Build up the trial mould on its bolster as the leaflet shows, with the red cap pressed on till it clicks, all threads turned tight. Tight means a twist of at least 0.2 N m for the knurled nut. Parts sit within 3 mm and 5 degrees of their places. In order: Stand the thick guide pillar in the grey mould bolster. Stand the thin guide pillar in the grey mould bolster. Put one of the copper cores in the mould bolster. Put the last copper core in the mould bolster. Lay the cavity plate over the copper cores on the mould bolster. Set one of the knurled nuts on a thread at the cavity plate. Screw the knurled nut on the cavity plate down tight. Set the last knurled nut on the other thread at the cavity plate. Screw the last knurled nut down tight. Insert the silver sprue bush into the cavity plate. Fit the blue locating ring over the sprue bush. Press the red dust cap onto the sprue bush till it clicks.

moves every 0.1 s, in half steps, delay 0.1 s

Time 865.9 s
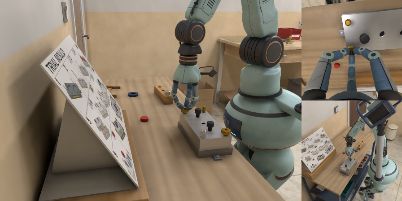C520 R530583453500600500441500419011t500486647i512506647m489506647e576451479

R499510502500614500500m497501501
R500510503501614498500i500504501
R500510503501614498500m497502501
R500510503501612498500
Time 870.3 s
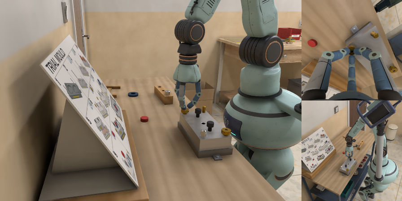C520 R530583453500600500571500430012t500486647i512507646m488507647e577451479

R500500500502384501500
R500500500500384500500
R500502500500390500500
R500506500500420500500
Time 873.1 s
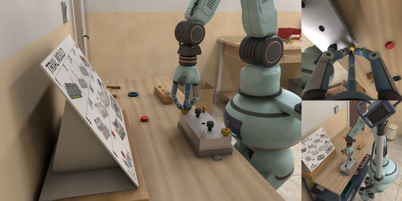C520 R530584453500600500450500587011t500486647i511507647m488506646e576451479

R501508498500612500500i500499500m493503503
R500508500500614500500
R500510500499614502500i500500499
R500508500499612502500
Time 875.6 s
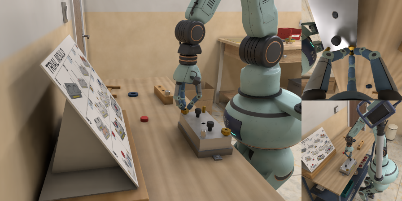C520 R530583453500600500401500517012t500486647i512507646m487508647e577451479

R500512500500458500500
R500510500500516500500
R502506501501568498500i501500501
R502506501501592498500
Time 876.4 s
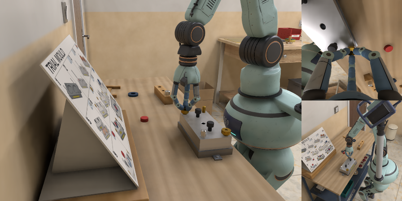C520 R530584453499600500439500579011t500486647i511505646m487508647e576451479

Ri502503502
R502506501500506500500i502504503
Rm501499500
Ri503505503
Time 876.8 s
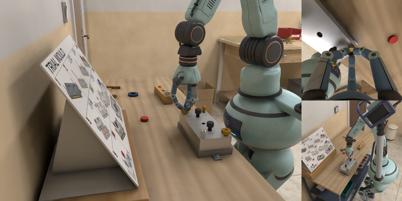C520 R530584453499600500447499585011t500485647i511505646m487507646e576451479

Rt500494500i509508503m495502500
R503502500t500490500i515512502m489505500
R502500501i517513502
R500504500i512509501m494504500
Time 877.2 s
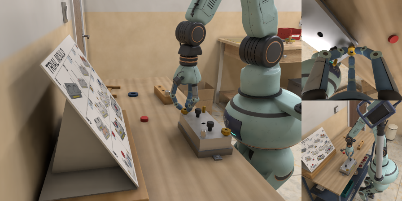C520 R530584453499600500447500585032t500477647i522514648m480511647e576451479

R500512500t500498500i501500499
R500516500i496496499
R498512499
R500506500
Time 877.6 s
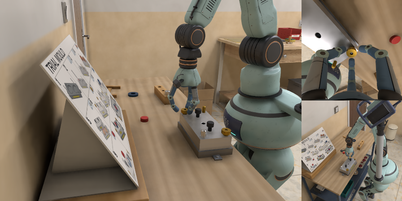C520 R530587453500600500448500585035t500475647i523514647m478513647e574452478

hold
hold
hold
Rt500505500i495497500m504498500
hold
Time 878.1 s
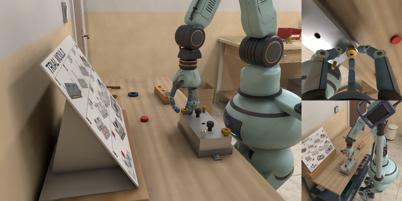C520 R530587453500600500448500585033t500476647i521512647m478512647e574452478

Rt500505500i495497500m504498500
Rt500505500i495497500m504498500
Rt500500499i498499500m504498500
Rt500499499i500500499m504497500
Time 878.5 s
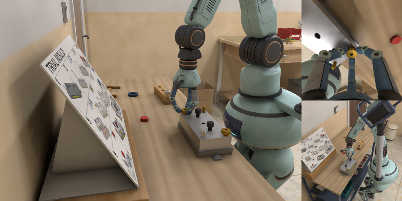C520 R530587453499600500448500585024t500479647i517510648m483510647e574452478

Rt500502499i497498499m501499500
Rt500513495i485491492m512493493
Rt500521491i475486485m522488486
Rt500521490i474485484m523487485
R500500500500510500500i475486484m523487485
R502500501498528499500t500521489i474485482m524486483
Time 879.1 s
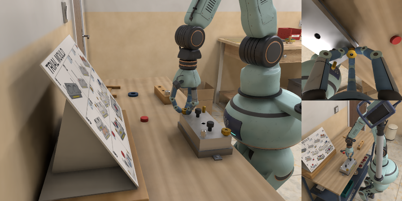C520 R530587453499600500449500586019t500482646i515508646m485509646e573452478

R502502501498544499500t500519490i475487484m523486484
R502502501500554500500m522486485
R500500500500560500500t500522488i472486481m525484482
R500500500500562500500t500524486i469484478m527483479
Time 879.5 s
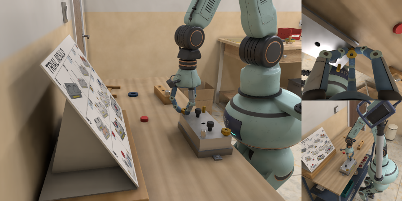C520 R530587453500600500482500598019t500482646i516508646m485509646e573452478

R500500500500560500500t500523487i470485479m526483480
R500500500500558500500t500519490i475488484m521485485
R502500501500548500500
R500500500500536500500
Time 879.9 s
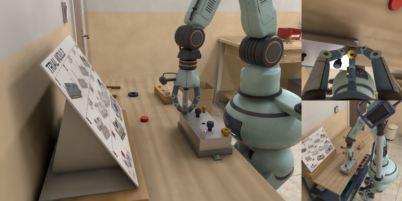C520 R530587453500600500526500597019t500482646i516508646m485509646e573452478

R500500500501522498500t500520490i472488483m523484484
Rt500523488i470487480m526482481
Rt500525486i467485477m528481478
Rt500526485i466485475m529480476
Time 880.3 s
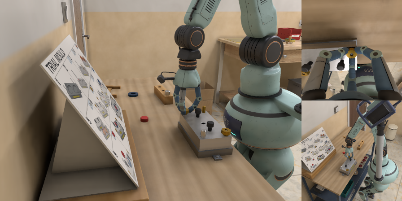C520 R530587453500600500538500592019t500482646i516507646m486510646e573452478

hold
R502500501500496500500t500514494i481492490m516489490
R502500501500488500500t500499500i500499500m501500500
R500500500500462500500t500498500i502501500m498501500
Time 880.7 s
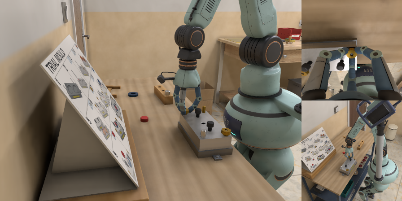C520 R530587453500600500536500593019t500482646i516508646m485509646e573452478

R500500500500422500500t500496500i504502500m497502500
R500502500500396500500t500497500m497503500
R500500500500384500500i503501500
R500500500500410500500i503501500
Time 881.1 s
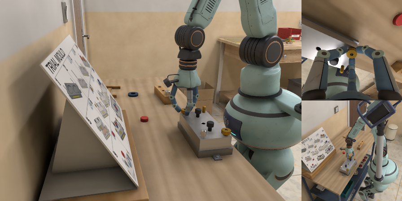C520 R530587453500600500464500593028t500477647i520510647m481512646e573452478

R500500500500460500500t500499500i502502500m498500500
R500500500500490500500t500499500i501502500
Rt500499500
Rt500499500
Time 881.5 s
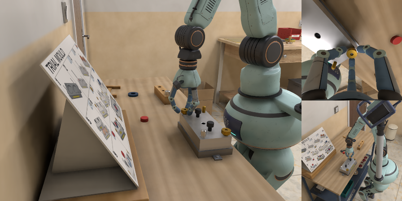C520 R530587453500600500448500585032t500476647i521512647m479512646e573452478

Rt500505500i495498500m504498500
hold
Rt500505500i495498500m504498500
Rt500501500i495497500m504497500
Ri499500499m504497500
Rt500502499i498499499m501499500
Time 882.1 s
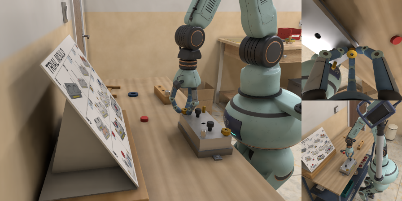C520 R530587453500600500448500585023t500479647i517510647m484509647e573452478

Rt500513495i486492492m513493493
Rt500521490i476486485m522487485
R500500500500510500500t500521489i475486484m523487484
R500500500500530500500
R500500500500546500500t500519490i476487485
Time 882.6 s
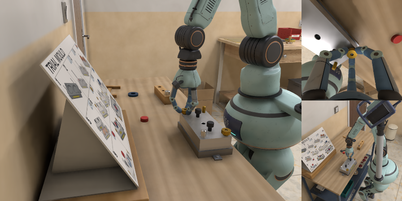C520 R530587453500600500457500590019t500482646i516508646m486510646e573452478

R499498502500554500500m521485485
R499498502500560500500t500519489i472489483m521483484
R500498500500562500500t500522488i469490481m523481482
R500498500500562500500t500525485i466489477m526479478
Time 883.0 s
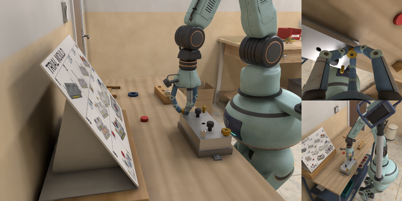C520 R531587453500600500499500600019t500483646i518505646m488512645e573452478

R499498502500558500500t500525485i464489476m526477477
R499498502500550500500i463491476m525475477
R500498503500536500500i463493476m524474477
R500498503500522500500i463494476m523472477
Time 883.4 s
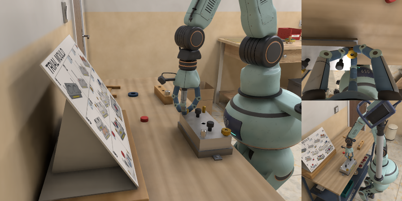C520 R530587453500600500534500594019t500483646i518502645m489514645e573452478

Ri462495476
Ri462496476m523471476
hold
Rt501525485i461497476m523470476
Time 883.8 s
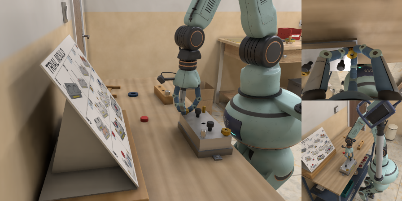C520 R530587453500600500538500593018t500483646i518503645m489513645e573452478

R502498501500496500500t500513493i478498490m514483489
R502498501500490500500t500501500i500499500m501500500
R502498501500462500500t500498500i502501500m499501500
R500498500500422500500t500496500i503502500m497502500
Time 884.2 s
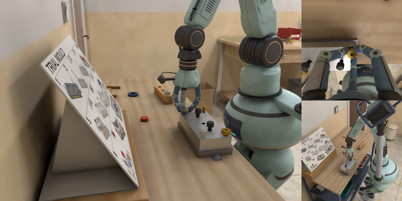C520 R530587453500600500525500597022t500481646i520504646m487514646e573452478

R499500502500396500500t500496499i503502499m497502499
R499500502500388500500
R500500500500412500500t500499500m499501500
R500500500500458500500i501503501m497499501
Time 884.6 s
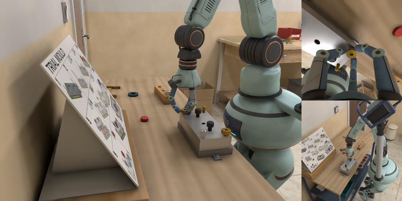C520 R530587453500600500452500588029t500477646i522505645m485516645e573452478

Rt500499501i500505501m496498501
Ri499505501m496497501
Ri499504501m497498501
Rt500504500i495500500m502496500
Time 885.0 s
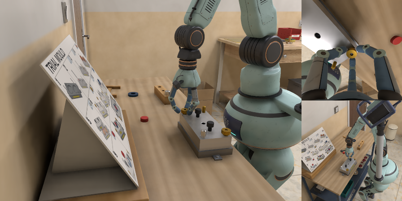C520 R530587453500600500448500585031t500476646i522511647m480513646e573452478

Ri495499500m503497500
Rt500505500i495498500m504497500
Rt500504500i495498500m504498500
Rt500499500i499500500m504497500
Rt500509496i488493494m512493494
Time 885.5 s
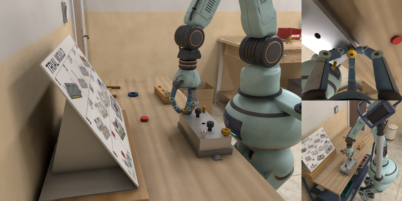C520 R530587453500600500448500585023t500480647i517510647m484510647e573452478

Rt500520490i476486484m523486485
Rt500524487i471483480m527484480
R501500498500510500500
R500500500500528500500t500523487i473483480m526484480
R500498500500544500500i472483479m526482480
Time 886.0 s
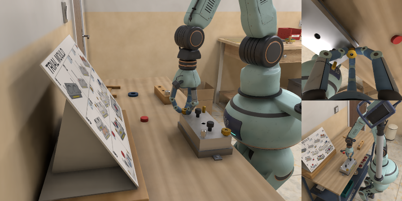C520 R530587453500600500453500588019t500482646i515509646m486510646e573452478

R500498500500554500500t500525485i469483476m527480477
R498500499500560500500i467484476m526478478
R498498499502564501500i466486476m523477479
R496498499502564501500i464489476m520475480
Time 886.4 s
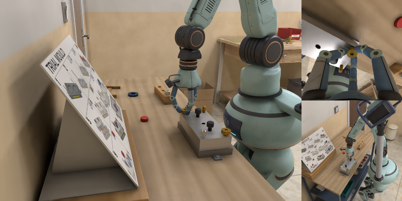C520 R531587453500600500492500600019t500482646i519504646m492514644e573452478

R493498499500560500500i462491476m518473481
R493498499500552500500i461493476m517473481
R496498502500538500500t501525485i462495476m519471479
R502498501500522500500t501525485i464497477m520469477
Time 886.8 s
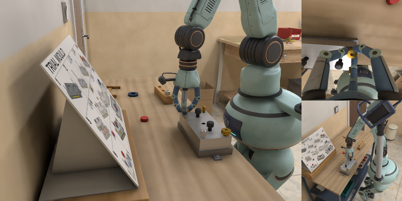C520 R530587453500600500532500595018t500483645i517500645m490515645e573452478

Rt501525485i465499478m520468477
Rt501525485i464500478m519467477
R502498501t501525485i464501478m518466476
hold
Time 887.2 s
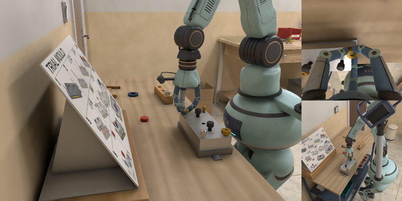C520 R530587453500600500538500593018t500483645i517500645m490515645e573452478

Rt501513494i480497490m513481489
Rt500501500i500499500m501500500
Rt500498500i502501500m498501500
R500498500500500500500t500496500i503503500m496502500
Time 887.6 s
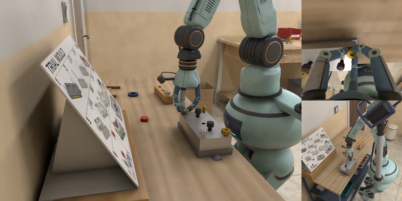C520 R530587453500600500538500592022t500481646i519499646m490516645e573452478

R500500500500498500500t500490500i508509500m489503501
Rt500489500i510511500m486501501
R500486503t500494500i505511501m489499501
R501462506i501508501m494497501
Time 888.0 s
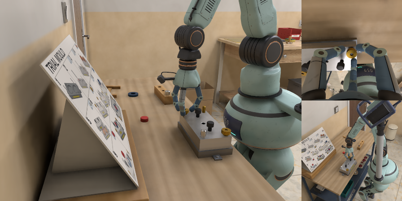C520 R530586453500600500537500593041t500471646i527510646m477517646e574451478

R496454530499496504500
R488464571495488512500
R481478601497482516500i499501500
R479490610503476518500
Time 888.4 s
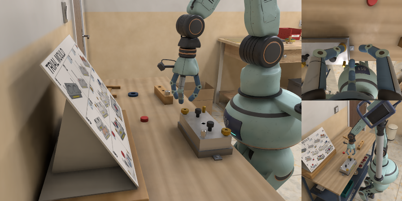C520 R528578466493600497530505595042t500471646i526514646m475515647e585448485

R478496611510472516500
R478500614514472511500m499500500
R478502611516472506500
R476504613514472499500
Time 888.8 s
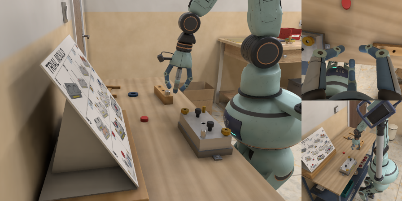C520 R523577491485599502509499600042t500471646i525515646m475515647e588447487

R474508613509472489500
R473514610501476477500
R477524593496482476500
R486536561497488485500
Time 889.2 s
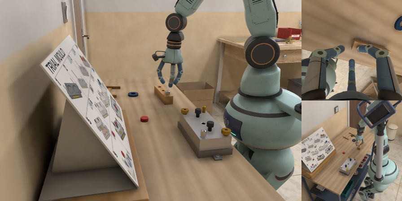C520 R518580514497600500491499600042t500471646i525515646m475515647e573451493

R493532530499494492500
R498516512
hold
hold
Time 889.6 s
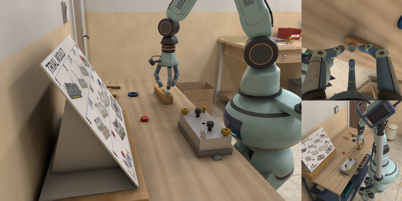C520 R517585518500600500488500599042t500471646i525515646m475515647e567454496

hold
R500510500t500504501i496498501m505497500
R500518500
R500526500t500504500i496498500
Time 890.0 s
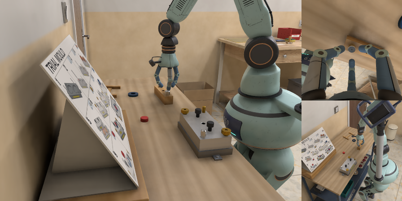C520 R518587518500600500488500599036t500474647i523513647m478513647e566454496

R500528500t500506500i495497500m505497500
R500524500t500506500i495497500m505497500
R500516500t500505500i495497500m505497500
R502508501t500506500i495497500m505497500
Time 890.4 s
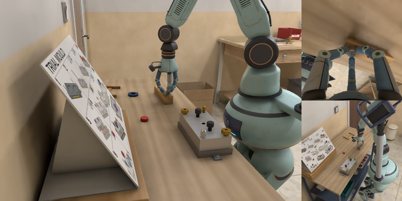C520 R517592518501600500488500599024t500480647i518510647m483510647e562456498

Rt500505500i495497500m505497500
R500500500t500501499i498499499m502499499
Rt500514492i481489488m518489488
Rt500527483i467481473m533481473
Rt500535475i459476460m541476460
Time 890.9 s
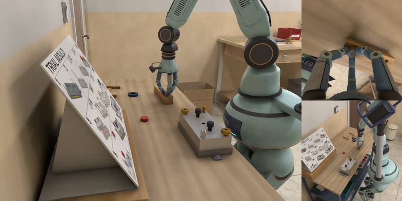C520 R518592518500600500488500599018t500483646i515509647m485508646e562457498

Ri460477461m540477461
Rt500533477m539477462
R500496500t500532477
R500474500
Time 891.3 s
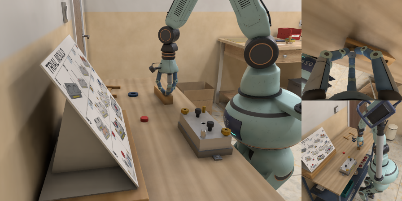C520 R518592518500600500488500599016t500485645i515508646m486508646e562456498

R500448500
R501434498
R504432493502498501500
R512438466504494508500
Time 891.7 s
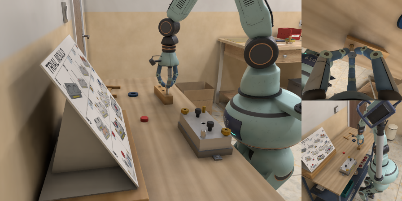C520 R518581518500600500488500599016t500485645i515508646m486508646e573451494

R522444435505490512500
R529454412507486516500
R532468405505484519500
R532474402500480516500
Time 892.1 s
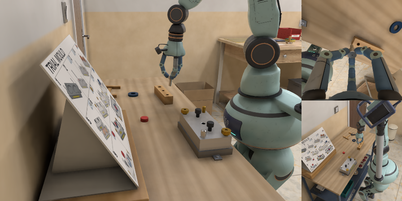C520 R521570506491600504481494598016t500485645i515508646m486508646e588447487

R532478399496478507500
R531482401493478499500
R531484401490476497500
R529486399490476497500
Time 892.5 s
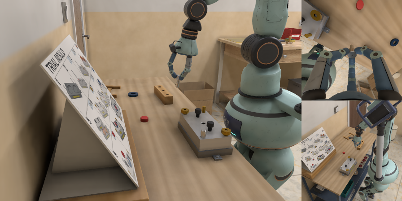C520 R529564481484599500465494593016t500485645i515508646m486508646e607446489

R530490398490476497500
R529494396491476495500
R529498399494478492500
R529506396500478487500
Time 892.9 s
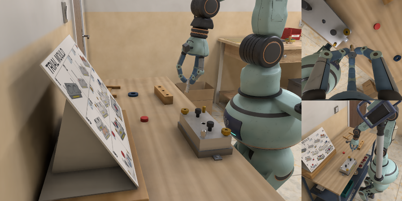C520 R536562458487599493448499586016t500485645i515508646m486508646e605446494

R527516398507480485500
R525538404510482485500
R520556423510486488500
R512560451508490491500t500531478i459478461
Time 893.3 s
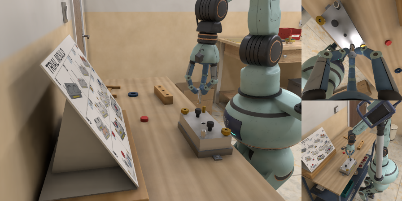C520 R542568438497600498437500578016t500485645i515508646m486508646e588448484

R505552481
R503532497498498499500
hold
hold
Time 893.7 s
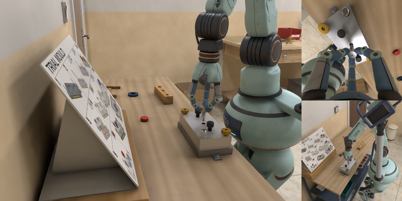C520 R543577434500600500434500575016t500485645i515509646m486508646e582449478

hold
R501506498503500503500
R504512498503500505500
R504516498
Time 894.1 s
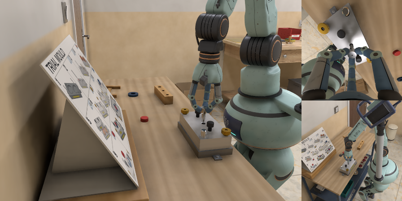C520 R544578434499600501434498575016t500485645i515509646m486508646e581450477

R502516501m540478462
R500518500
R500522500
R500528500
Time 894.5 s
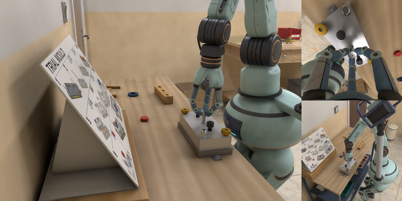C520 R544581433497600501434497575016t500485644i515509646m486509646e580450475

R500532500
R500534500t500530480
R500536500t500531478i460476462m539476462
R500536500
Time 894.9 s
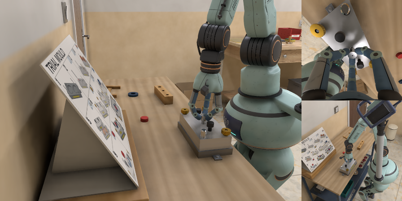C520 R544586433497600501434497575016t500486644i515509646m486509646e577452472

R500534500
R500526500
hold
R499516502
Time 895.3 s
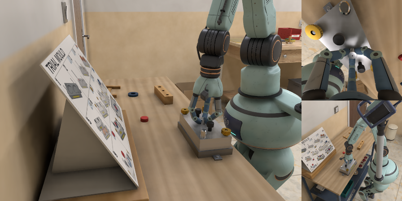C520 R544588433497600501434497575016t500486644i515509645m486509645e575452471

R499510502
R500506500
R500502500
hold
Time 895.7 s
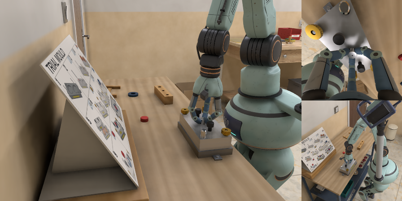C520 R544588434497600501434497575016t500485644i515509646m486509645e576452471

R500502500
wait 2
Rt500517491i476486485m523486485
Rt500499500i499500500m501500500
Rt500498500i501501500m499501500
R500504500501498498500t500496500i503502500m497502500
Rt500490501i509505500m491505500
R500496500t500473501i522512499m477512500
